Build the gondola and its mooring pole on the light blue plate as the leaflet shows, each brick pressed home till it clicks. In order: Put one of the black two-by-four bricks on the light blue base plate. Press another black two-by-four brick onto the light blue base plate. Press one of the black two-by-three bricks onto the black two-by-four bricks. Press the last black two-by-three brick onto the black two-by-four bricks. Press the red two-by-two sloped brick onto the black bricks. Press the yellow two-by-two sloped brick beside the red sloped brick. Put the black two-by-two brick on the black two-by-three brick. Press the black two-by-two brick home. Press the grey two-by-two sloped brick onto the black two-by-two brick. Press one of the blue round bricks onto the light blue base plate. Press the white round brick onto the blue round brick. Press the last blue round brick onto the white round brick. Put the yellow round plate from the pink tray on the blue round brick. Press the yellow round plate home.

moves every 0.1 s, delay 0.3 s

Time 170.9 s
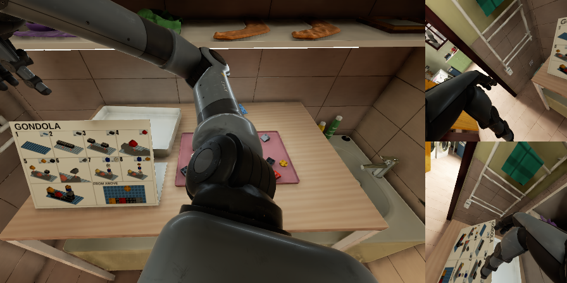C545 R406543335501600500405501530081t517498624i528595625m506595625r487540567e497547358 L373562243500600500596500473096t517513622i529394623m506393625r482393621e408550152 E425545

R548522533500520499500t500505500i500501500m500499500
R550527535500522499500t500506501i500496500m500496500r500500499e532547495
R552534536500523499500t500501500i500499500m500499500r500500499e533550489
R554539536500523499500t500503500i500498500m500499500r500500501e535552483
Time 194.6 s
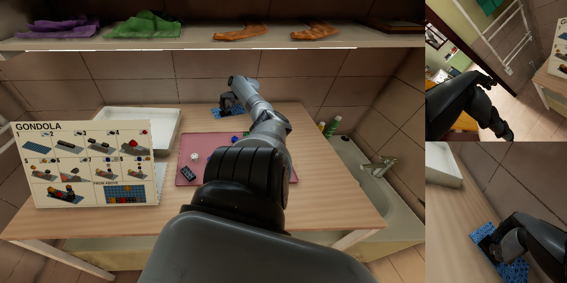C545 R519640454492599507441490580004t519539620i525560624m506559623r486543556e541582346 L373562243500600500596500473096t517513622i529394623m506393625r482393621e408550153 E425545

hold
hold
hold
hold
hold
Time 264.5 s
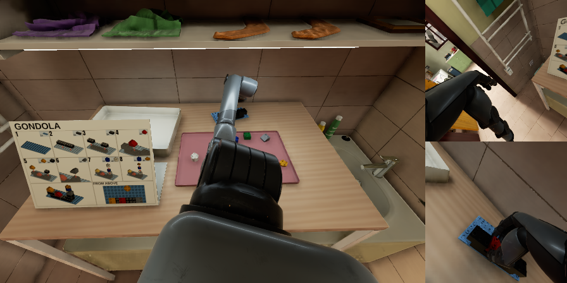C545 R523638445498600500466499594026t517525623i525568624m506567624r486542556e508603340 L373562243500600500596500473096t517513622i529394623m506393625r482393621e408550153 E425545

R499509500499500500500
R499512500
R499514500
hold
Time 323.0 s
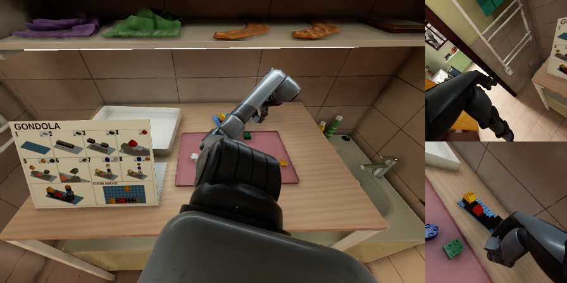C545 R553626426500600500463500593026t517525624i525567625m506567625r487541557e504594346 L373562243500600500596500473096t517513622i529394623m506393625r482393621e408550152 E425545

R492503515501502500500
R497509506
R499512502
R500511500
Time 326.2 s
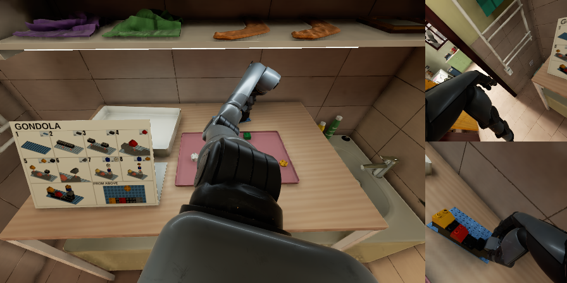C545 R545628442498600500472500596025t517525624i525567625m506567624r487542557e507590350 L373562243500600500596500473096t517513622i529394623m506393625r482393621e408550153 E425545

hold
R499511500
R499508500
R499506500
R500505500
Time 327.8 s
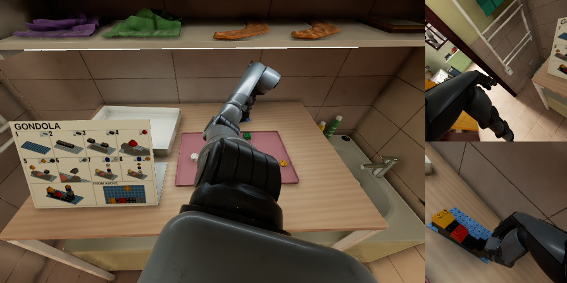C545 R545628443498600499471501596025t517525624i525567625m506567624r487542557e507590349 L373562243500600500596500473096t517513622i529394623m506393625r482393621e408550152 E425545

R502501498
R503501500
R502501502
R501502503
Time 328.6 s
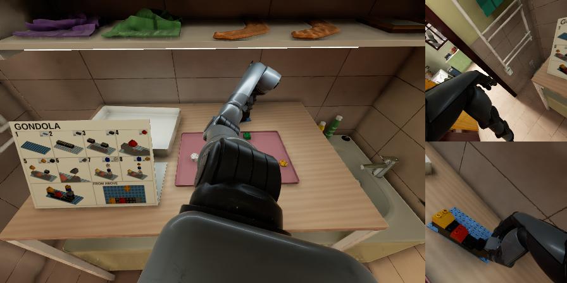C545 R545628442498600499471501596025t517525624i525567625m506567624r487542557e506590349 L373562243500600500596500473096t517513622i529394623m506393625r482393621e408550153 E425545

R499514500
R499516500
hold
hold
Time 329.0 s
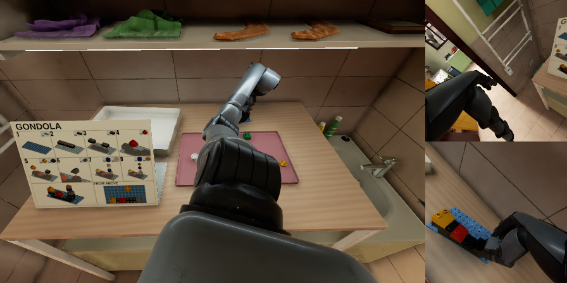C545 R545629443498600500472499596025t517525623i525567625m506567624r487542557e506590350 L373562243500600500596500473096t517513622i529394623m506393625r482393621e408550153 E425545

R499512501498499500500
R499509500
R499507500
R499505500
hold
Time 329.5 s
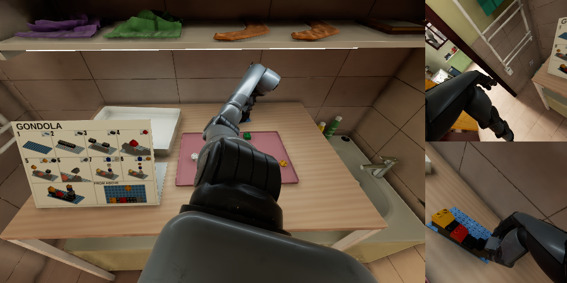C545 R545629443499600500471500596025t517525623i525567625m506567624r487542557e507590350 L373562243500600500596500473096t517513622i529394623m506393625r482393621e408550153 E425545

R499505500
hold
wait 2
R499502500
R500499500
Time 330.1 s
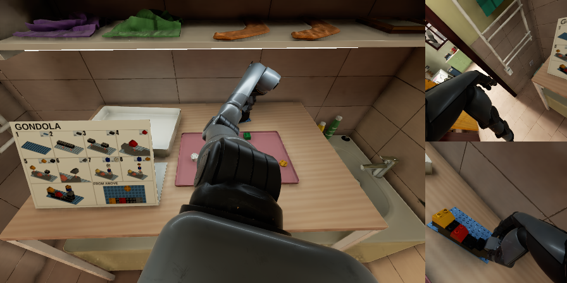C545 R545629442499600499471500596025t517525623i525567625m506567624r487542557e506590350 L373562243500600500596500473096t517513622i529394623m506393625r482393621e408550153 E425545

R500498500
R501498499
R501499499
hold
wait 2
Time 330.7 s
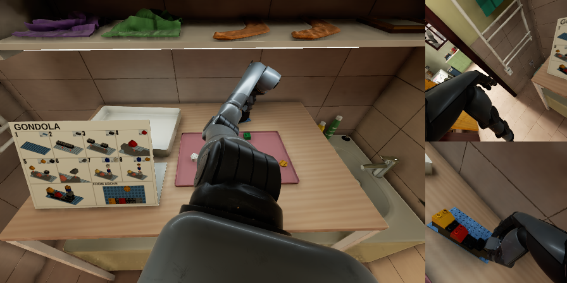C545 R545628442499600499471501596025t517525624i525567625m506567624r487542557e506590349 L373562243500600499596500473096t517513622i529394623m506393625r482393621e408550152 E425545

hold
hold
hold
R500500500
R500500501
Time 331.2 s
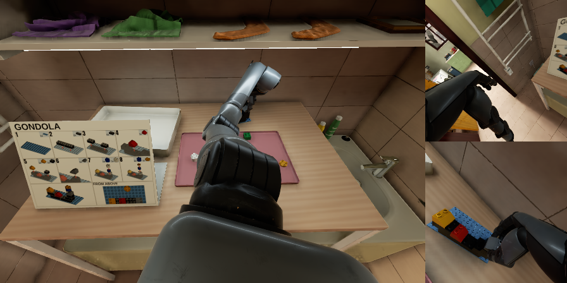C545 R545628442499600499471501596025t517525624i525567625m506567624r487542557e506590349 L373562243500600500596500473096t517513622i529394623m506393625r482393621e408550152 E425545

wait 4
R499500500
hold
hold
hold
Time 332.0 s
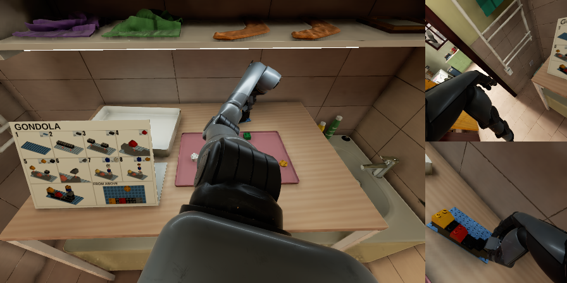C545 R545628442499600499471501596025t517525624i525567625m506567624r487542557e506590349 L373562243500600500596500473096t517513622i529394623m506393625r482393621e408550152 E425545

hold
hold
R501501499
R502502498
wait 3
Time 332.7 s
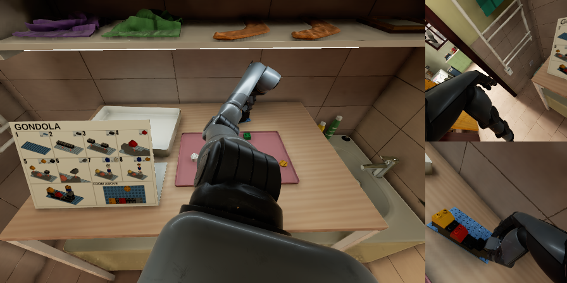C545 R545629442499600499471501596025t517525624i525567625m506567624r487542557e506590349 L373562243500600500596500473096t517513622i529394623m506393625r482393621e408550152 E425545

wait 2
R500502500
R500503500
R500505500
R500508500
R500510500
R500511500
R500510500
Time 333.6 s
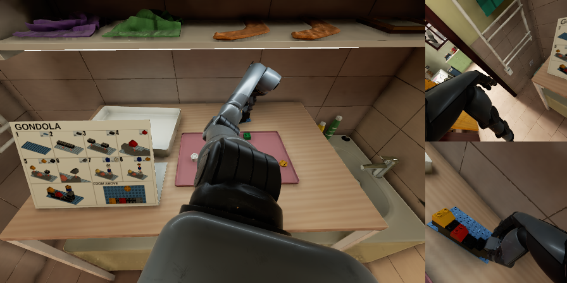C545 R546629442499600499471501596025t517525624i525567625m506567624r487542557e507590349 L373562243500600500596500473096t517513622i529394623m506393625r482393621e408550153 E425545

hold
R500507501
R500504500
R500502500
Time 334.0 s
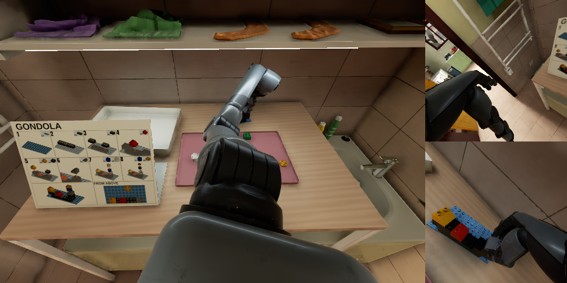C545 R546630442499600500471500596025t517525623i525567625m506567624r487542557e507590350 L373562243500600500596500473096t517513622i529394623m506393625r482393621e408550153 E425545

R499501500
hold
R500501500
hold
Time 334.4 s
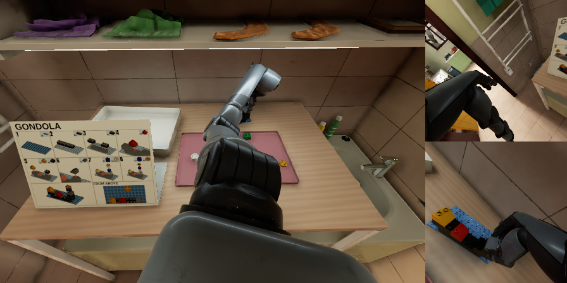C545 R546630442499600499471501596025t517525624i525567625m506567624r487542557e507590349 L373562243500600500596500473096t517513622i529394623m506393625r482393621e408550152 E425545

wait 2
Rt501515496i499492498m500493497
R500500500t500501500i500499500m500499500
Rt500499500i500501500m500501500
Rt500499500i500502500m500502500
Rt500499500i500502500m500502500
Rt500498500i500503500m500503500
Rt500493500i501508500m500508500r500499504
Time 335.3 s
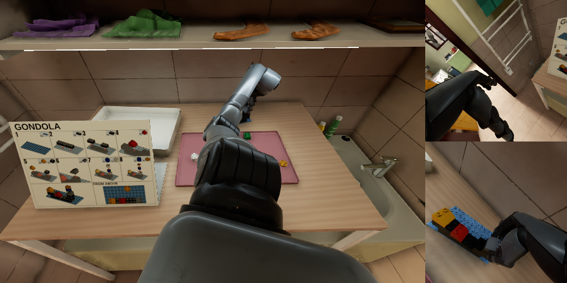C545 R545630442499600499471501596030t517522624i526569625m506569624r487542557e507590349 L373562243500600500596500473096t517513622i529394623m506393625r482393621e408550152 E425545

Rt500488500i501512500m500513500r500498506
Rt500491500i501510500m500510500r500498506
Rr500499505
Rr500500504
hold
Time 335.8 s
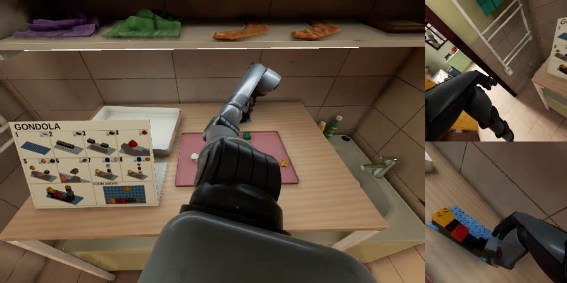C545 R545630442499600499471501596049t517514624i526579625m506580625r487541561e507590349 L373562243500600500596500473096t517513622i529394623m506393625r482393621e408550152 E425545

hold
hold
R500498499
R499495498
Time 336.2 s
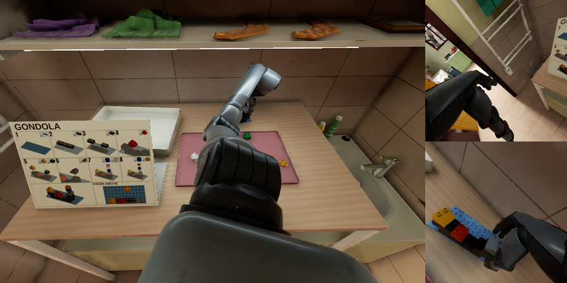C545 R545630442499600499471501596055t517511624i527582625m506582625r487540566e507590349 L373562243500600500596500473096t517513622i529394623m506393625r482393621e408550152 E425545

R496489493
R493481485500501500500
R489480474
R484484463500502500500e465513487
R480492455500502499500e460516481
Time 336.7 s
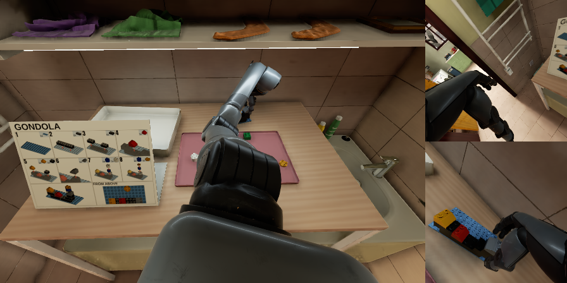C545 R544626439499600499471501596055t517511624i527582625m506582625r487540566e503591348 L373562243500600499596500473096t517513622i529394623m506393625r482393621e408550152 E425545

R478498450500502499500e459518474
R478506449499502500500e462517470
R479513452499502500500e466516468
R483521459e472514468
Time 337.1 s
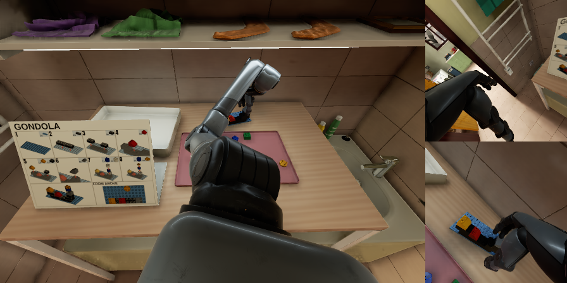C545 R537620423500600500474500597055t517511624i527582625m506582625r487540566e486598340 L373562243500600499596500473096t517513622i529394623m506393625r482393621e408550152 E425545

R487527468499501500500
R491528480
R496525489
R499518496
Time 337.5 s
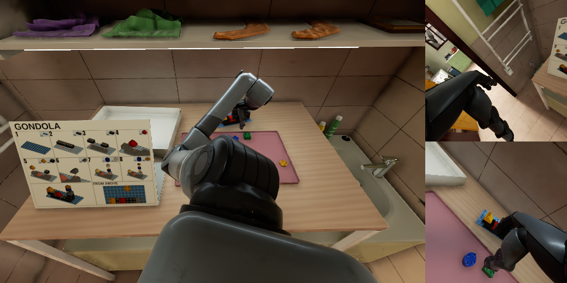C545 R529627404500600501476499597055t517511624i527582625m506582625r487540566e474605326 L373562243500600499596500473096t517513622i529394623m506393625r482393621e408550153 E425545

R500510499
R500504500
hold
hold
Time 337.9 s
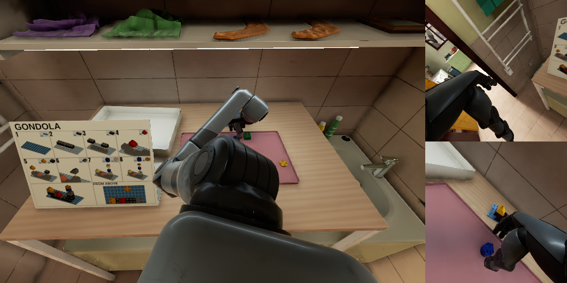C545 R527636400500600500477500597055t517511624i527582625m506582625r487540566e472607321 L373562243500600500596500473096t517513622i529394623m506393625r482393621e408550152 E425545

hold
R500500500
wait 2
R500505499t500505500i500495500m500495500
R501510498
R501512499t500505500i500495500m500495500
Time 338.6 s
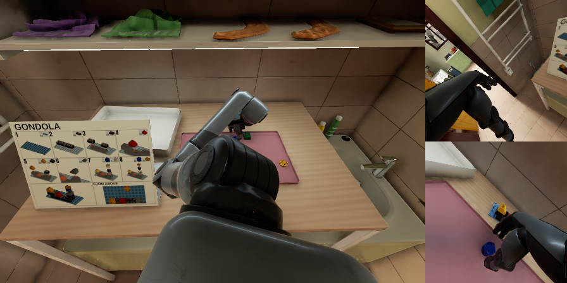C545 R527637400500600500477500597055t517511624i527582625m506582625r487540566e472607321 L373562243500600500596500473096t517513622i529394623m506393625r482393621e408550152 E425545

R501512500t500504500i499494500m500495500
R500509500t500504500i499494500m500495500
R500506500t500504500i499494500m500495500
Rt500504500i499494500m500495500
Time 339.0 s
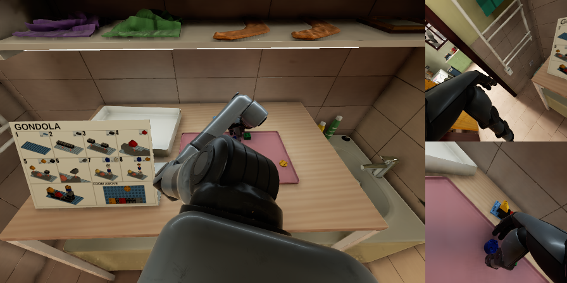C545 R527642400500600500477500597043t517516624i526576625m506576625r487540566e473608320 L373562243500600500596500473096t517513622i529394623m506393625r482393621e408550152 E425545

Rt500504500i499494500m500495500
R500500499t500505500i499493500m500495500
Rt500505500i499493500m500495500
R500500500t500501500i500498500m500495500
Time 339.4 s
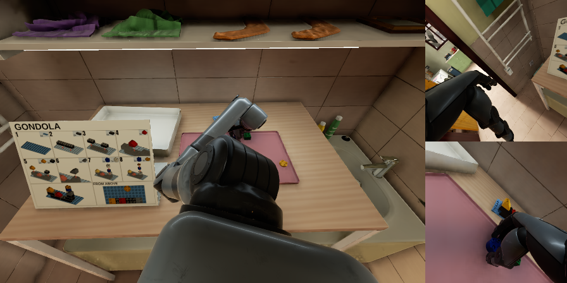C545 R527643400500600500477500597031t517521624i525568625m506570625r487540566e473609319 L373562243500600500596500473096t517513622i529394623m506393625r482393621e408550152 E425545

Ri500499499m500495500
R500498502500501500500t501508498i499493498m500498499
R500494505t502520495i499489497m500495497r500500498
R500485513500503500500t502524493i499487496m500492496r500500497
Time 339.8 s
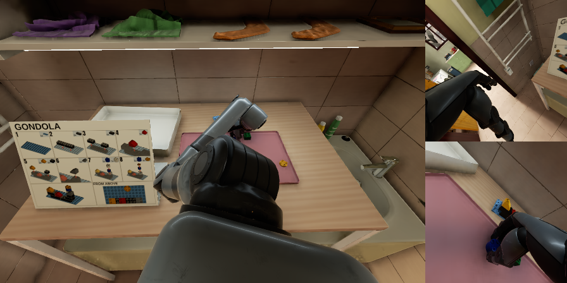C545 R527643400500600500477500597027t516521624i525565625m506565625r487540566e473609319 L373562243500600500596500473096t517513622i529394623m506393625r482393621e408550152 E425545

R501476522500506500500t502523494e500488518
R501470535500509500500i499487496r500500497e503483525
R501469546500511500500t503521494r500500497e508481529
R501475554500513500500t503523494i499486496m500491496e512481530
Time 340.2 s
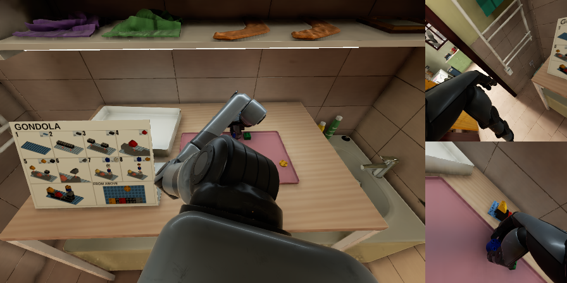C545 R527637405500600500482500598024t516524623i525564625m506565624r487540564e473606324 L373562243500600500596500473096t517513622i529394623m506393625r482393621e408550152 E425545

R501484557501514499500t504526492i499485495m500489495r500500497e515481528
R501492558501514499500t504528491i499483494m500488495
R501499557501514500500t505530490m500488495r500501497
R501506549501512500500
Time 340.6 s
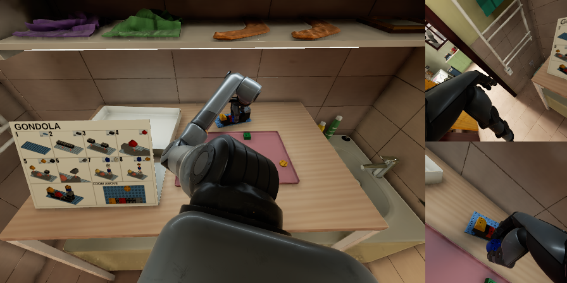C545 R528627427500600499500501600023t516524623i525564625m506565624r487540560e478597337 L373562243500600500596500473096t517513622i529394623m506393625r482393621e408550152 E425545

R500512540501510500500
R500520528501507500500r500501499
R500525517502504500500
R500525507
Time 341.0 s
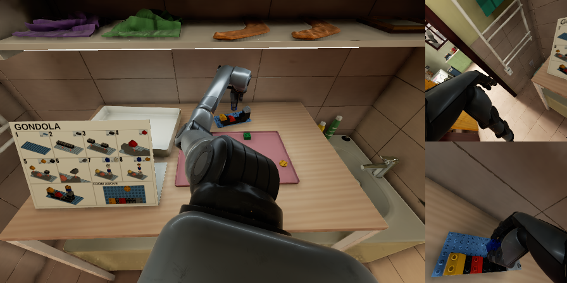C545 R529629448500600499518501598023t516524623i525564625m506565624r487541558e489590346 L373562243500600500596500473096t517513622i529394623m506393625r482393621e408550152 E425545

R500521502
R499514500
R500508499
hold
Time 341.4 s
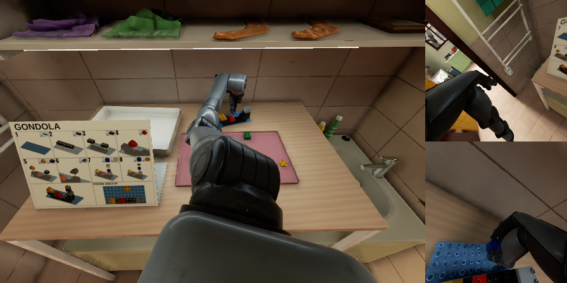C545 R529637453500600500522500598023t516524623i525564625m506565624r487542557e493590347 L373562243500600500596500473096t517513622i529394623m506393625r482393621e408550152 E425545

hold
hold
hold
hold
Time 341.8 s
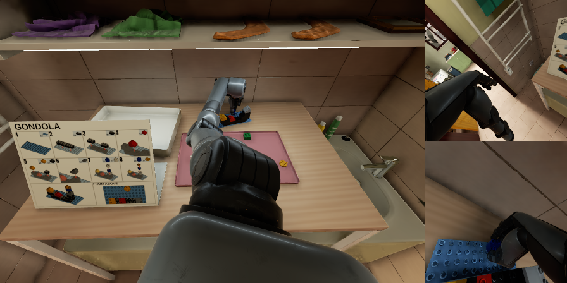C545 R529640453500600500522500598023t516524623i525564625m506565624r487542557e494591347 L373562243500600500596500473096t517513622i529394623m506393625r482393621e408550152 E425545

R499501500500503500500
R499502500501505500500
R499502500501505500500
R500501500501504501500
hold
R500501500501501500500
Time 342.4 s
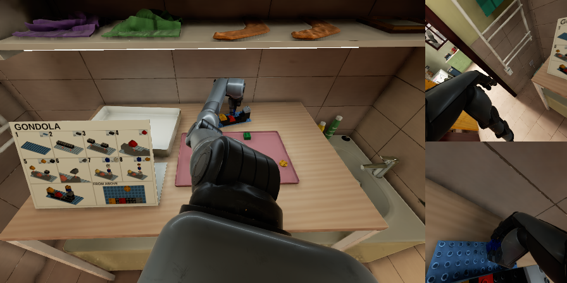C545 R528641453500600501526499597023t516524623i525564625m506565624r487542557e493592346 L373562243500600500596500473096t517513622i529394623m506393625r482393621e408550152 E425545

hold
R500500499
hold
hold
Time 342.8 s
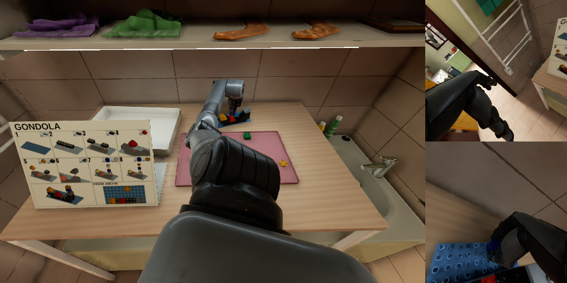C545 R528641453499600502529498596023t516524623i525564625m506565624r487542557e493593346 L373562243500600500596500473096t517513622i529394623m506393625r482393621e408550152 E425545

hold
R501500500
hold
R501499500
hold
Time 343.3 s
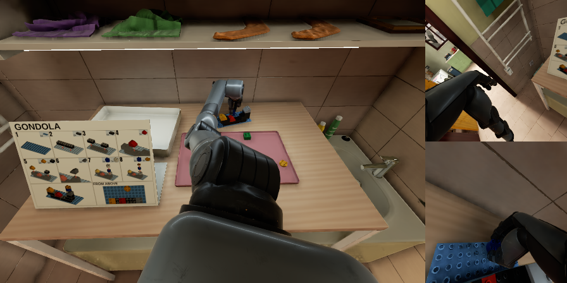C545 R528641453499600502529498596023t516524623i525564625m506565624r487542557e493593346 L373562243500600500596500473096t517513622i529394623m506393625r482393621e408550152 E425545

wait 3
R501502500
R501504501
R501504501
hold
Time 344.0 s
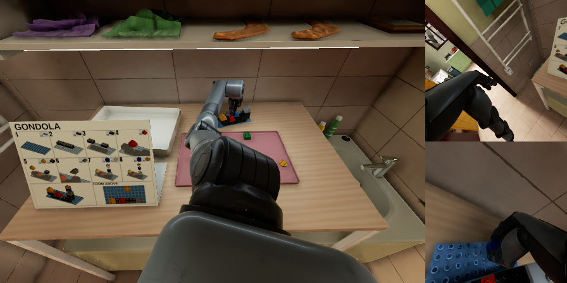C545 R529641453499600502529498596023t516524623i525564625m506565624r487542557e493593346 L373562243500600500596500473096t517513622i529394623m506393625r482393621e408550152 E425545

hold
hold
R500501500
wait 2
R500502500
R500503500t506529490r500501499
R500506500
R500508500
R500510500
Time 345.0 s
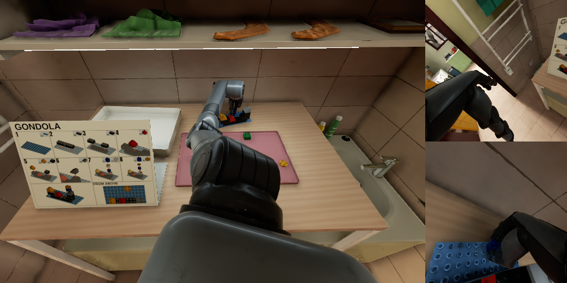C545 R529642454499600503529498596023t516525623i525564625m506565624r487542557e494593346 L373562243500600500596500473096t517513622i529394623m506393625r482393621e408550153 E425545

R500511500
hold
hold
R500507501
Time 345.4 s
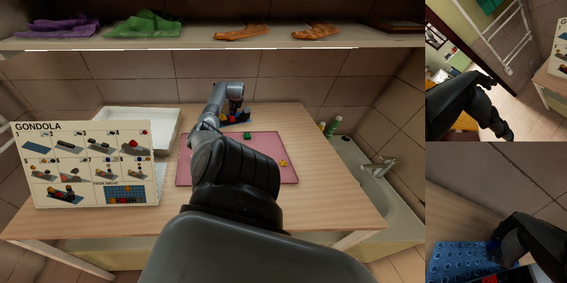C545 R529643454499600503529497596023t516525623i525564625m506564624r486543556e495593347 L373562243500600500596500473096t517513622i529394623m506393625r482393621e408550153 E425545

R500504500
R499502500
R499501500
R500501500
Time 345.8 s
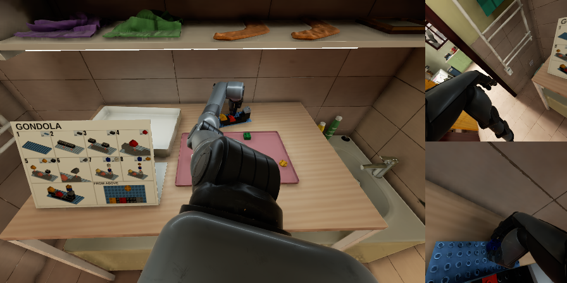C545 R529643454499600503529498596023t517525623i525564625m506565624r486543556e495593347 L373562243500600500596500473096t517513622i529394623m506393625r482393621e408550153 E425545

R500501500
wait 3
Rt503515497i499491498m500494498
R500500500t500499500i500499500m500499500
Ri500501500m500501500
Rt500499500i500501500m500502500
R500499500t500499500i500502500m500502500
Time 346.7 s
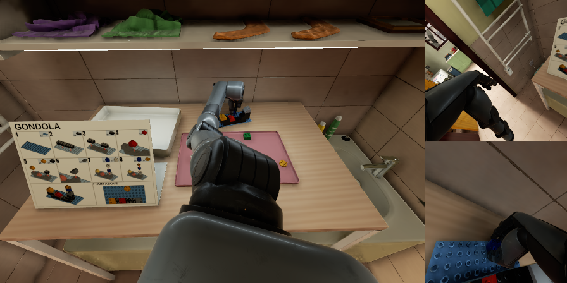C545 R529643453499600503529498596024t517524623i525564625m506565624r486543556e494593346 L373562243500600500596500473096t517513622i529394623m506393625r482393621e408550153 E425545

R500496500t500498500i500503500m500503500
R500490500t501493500i501511499m500508500r500498504
R499484499500499500500t501489500i501515499m500513500r500497506e493494502
R496478493500497500500i501513499m500513500r500498508
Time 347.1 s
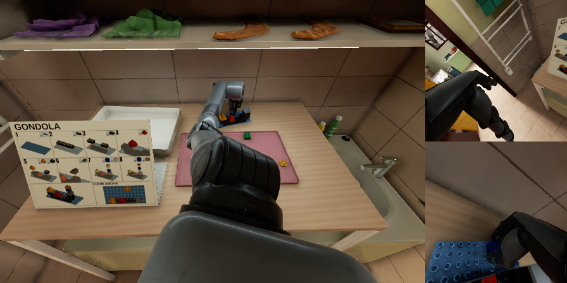C545 R529643453499600502529498596029t516521624i525566626m506567625r486543556e494593346 L373562243500600500596500473096t517513622i529394623m506393625r482393621e408550152 E425545

R493474485500494500500t500495500m500508500
R485473473499488500500r500500504
R478475461499482500500
R472482451499478499500r500500502
